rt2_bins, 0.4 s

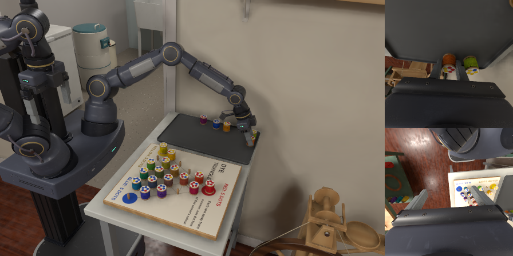R 220 -240 371, 0 0 -100, 0 100 0, 110. L 708 327 29, 39 2 -92, -5 100 0, 32. Base. Camera 813 -786 791, -27 79 -55, 94 35 4

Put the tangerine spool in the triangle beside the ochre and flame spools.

0 128 128 128 128 128 128 0 128 127 140 128 128 128 199 128 128 128
